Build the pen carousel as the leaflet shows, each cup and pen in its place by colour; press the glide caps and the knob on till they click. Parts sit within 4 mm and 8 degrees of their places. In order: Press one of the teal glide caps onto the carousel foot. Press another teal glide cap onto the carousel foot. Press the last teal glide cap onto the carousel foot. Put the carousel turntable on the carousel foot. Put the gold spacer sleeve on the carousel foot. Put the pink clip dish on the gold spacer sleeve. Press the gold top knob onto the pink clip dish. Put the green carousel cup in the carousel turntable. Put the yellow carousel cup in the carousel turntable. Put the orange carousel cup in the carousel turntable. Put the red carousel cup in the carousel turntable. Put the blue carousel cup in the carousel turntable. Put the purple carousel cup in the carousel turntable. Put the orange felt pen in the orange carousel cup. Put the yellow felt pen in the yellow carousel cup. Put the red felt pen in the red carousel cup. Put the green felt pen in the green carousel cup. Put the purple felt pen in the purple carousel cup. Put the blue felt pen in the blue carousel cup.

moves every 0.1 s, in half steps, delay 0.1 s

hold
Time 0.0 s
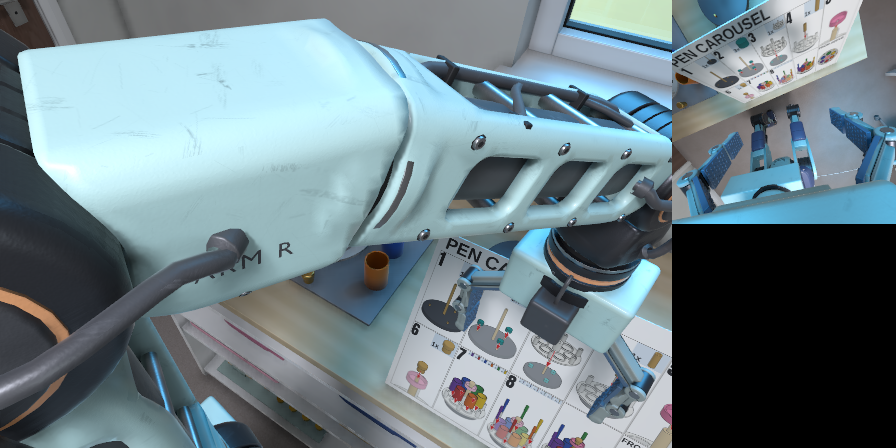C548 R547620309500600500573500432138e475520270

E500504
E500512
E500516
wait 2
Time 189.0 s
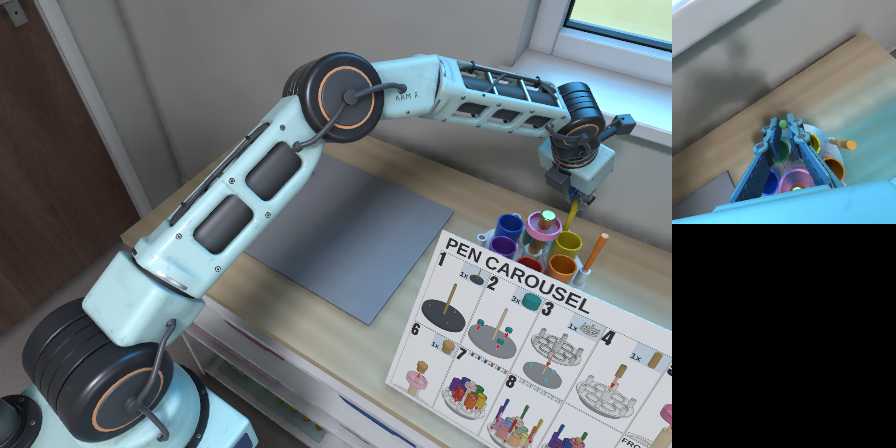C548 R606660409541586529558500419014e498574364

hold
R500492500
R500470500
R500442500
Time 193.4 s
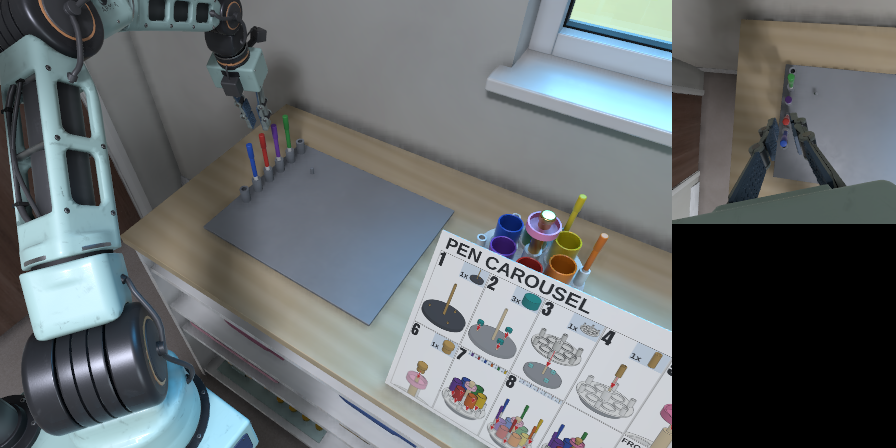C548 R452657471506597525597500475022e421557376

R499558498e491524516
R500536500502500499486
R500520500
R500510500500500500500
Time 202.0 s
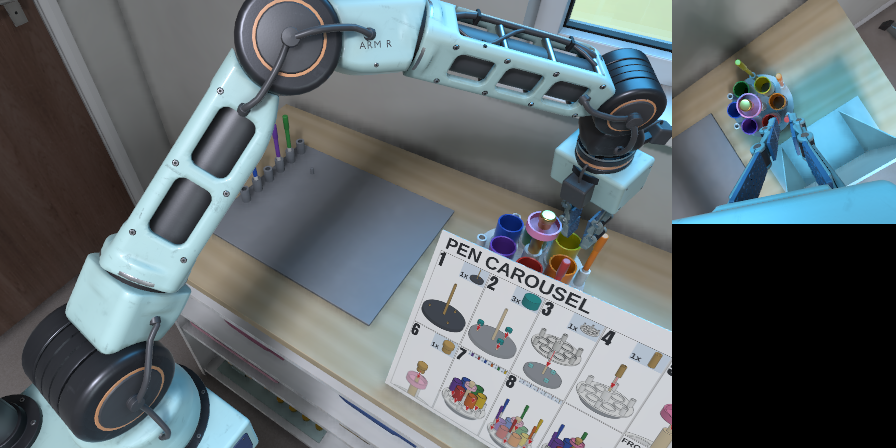C548 R588637373521596516561500420019e488551354

R460414537500494500500e462468494
R442434554502492499500e451468502
R432460563502492499500
R425486571502492499500
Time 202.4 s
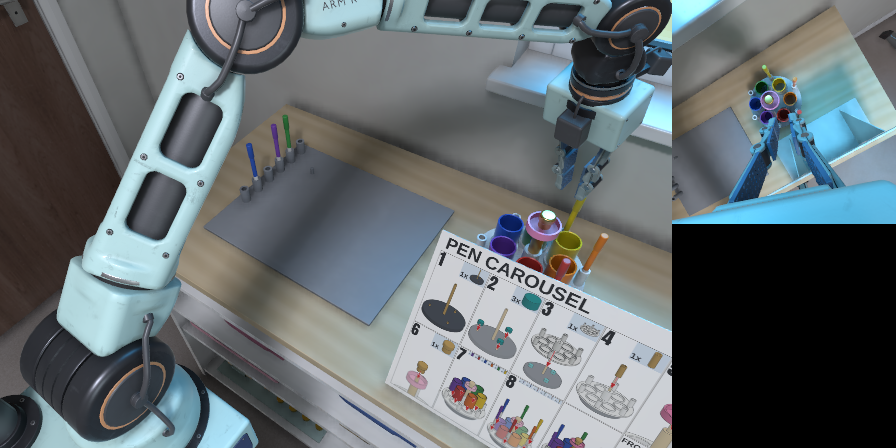C548 R580619381521596518564500424019e479544353

R423506572500492500500
R423520572500492500500
R421526573501490502500e450490515
R424528569503490501500e452494515
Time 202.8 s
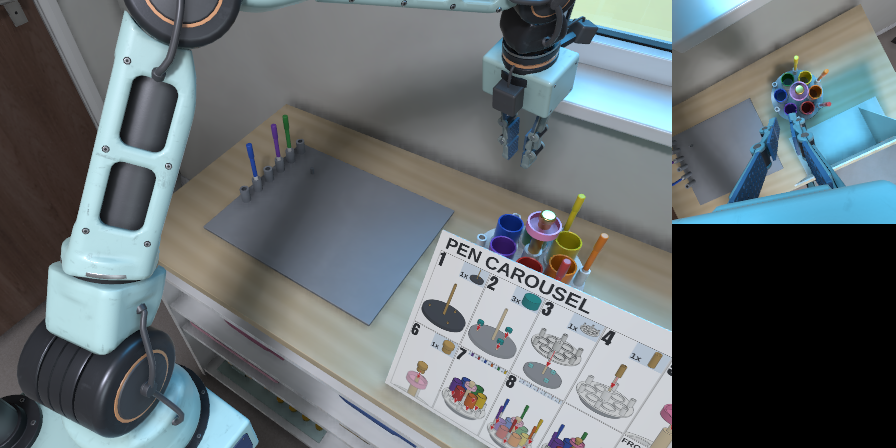C548 R564619396521596519569499428019e466539355

R425530568502490499500
R425530571502490499500
R425528571500492500500
R425528568500492500500
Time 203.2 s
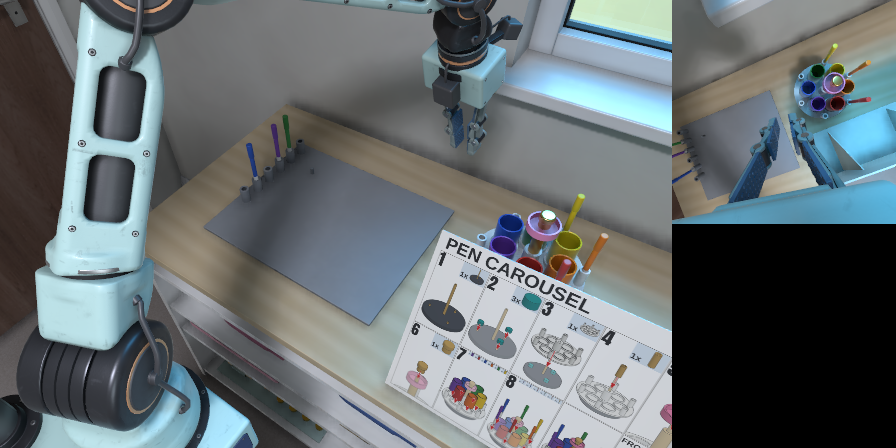C548 R547625412520595522574500433019e456538358

R423528572502490499503
R425528571503490501500e464510518
R424530569503490501500e464514522
R424530569502490499500
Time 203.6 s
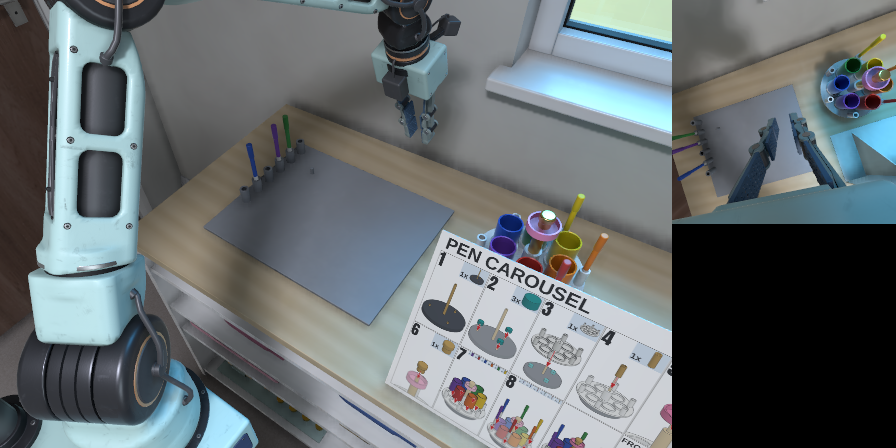C548 R530631427519595524578500438022e448539361

R425528571502490499500
R426528570502490499500
R426530570502492499500
R422528570503492501500
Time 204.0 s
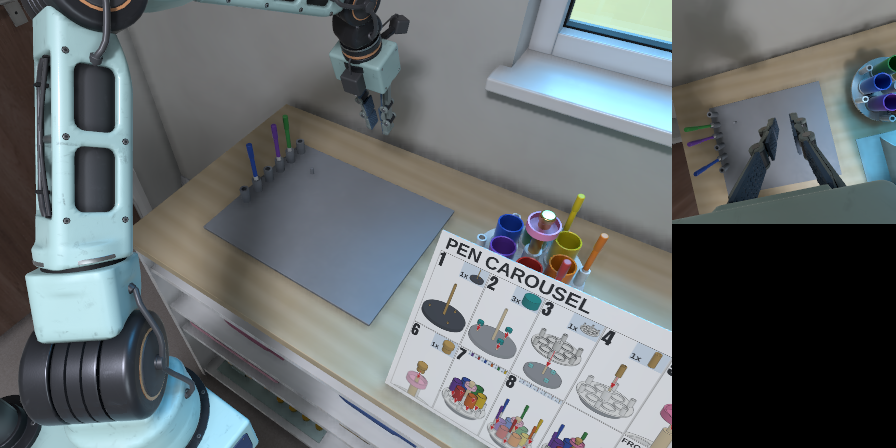C548 R514637442518595526583500444022e441543366

R424528569503490501500
R425528568502490499500e468532531
R425528571502492499500e466536533
R423530572503492501500e470538530
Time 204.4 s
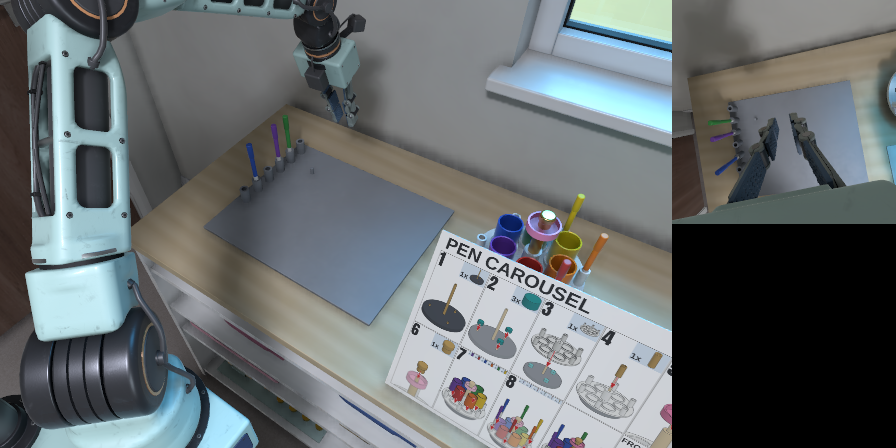C548 R497644457517595528586500449022e435549372

R426528570503492501500
R424528569502492499500
R422530570502494499500
R424530569503494501500
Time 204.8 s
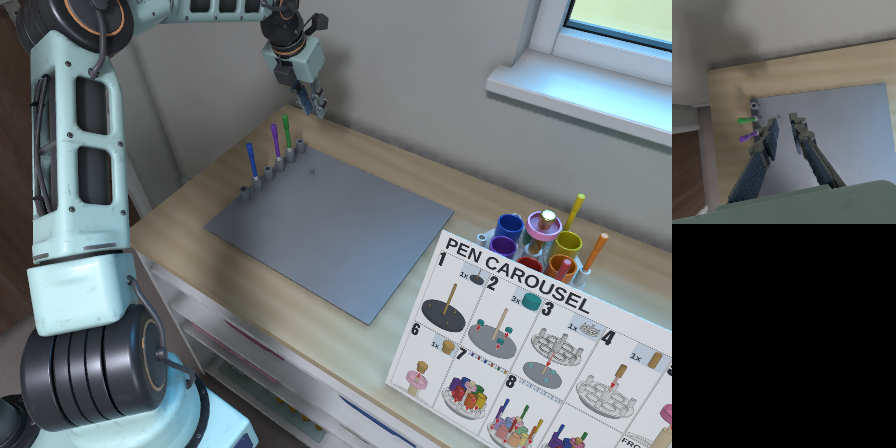C548 R478651474515594529589499455022e427561381

R430526564503494501500
R444522553
R460516537502496499500
R481508518
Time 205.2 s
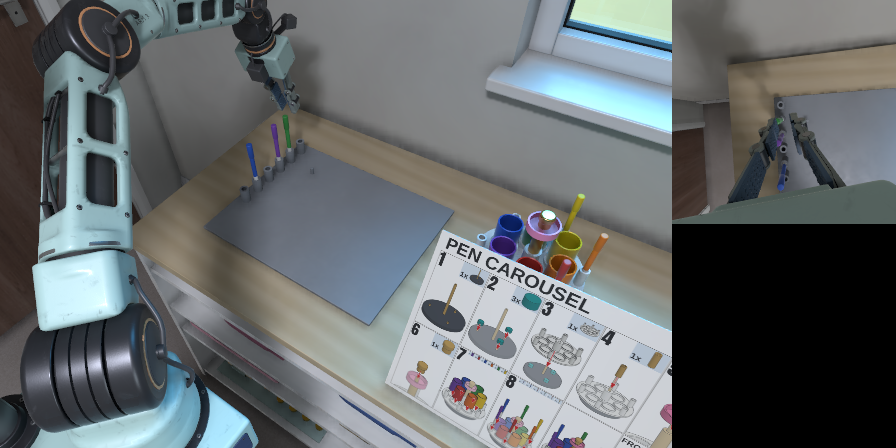C548 R465656487515594530591499458022e425571386

hold
R500498500501500502500
hold
R502506499500500500505
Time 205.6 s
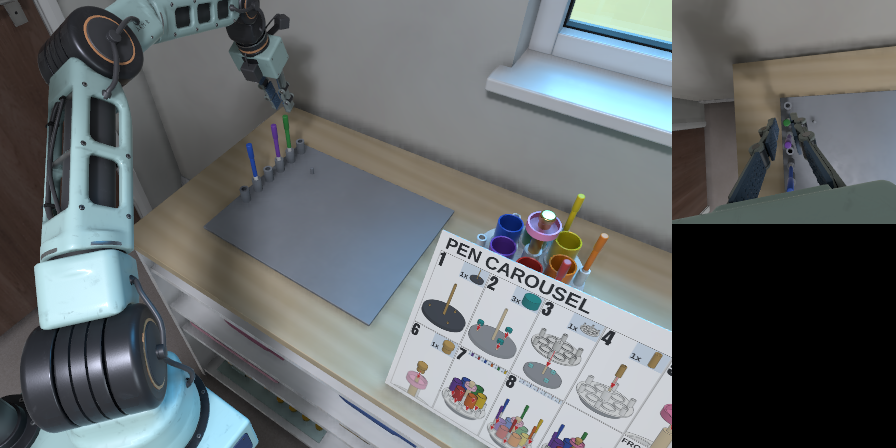C548 R463657488515594531591500459022e425571386

R503532501
R500554500
R500552500
R500536500501500502481e495518506
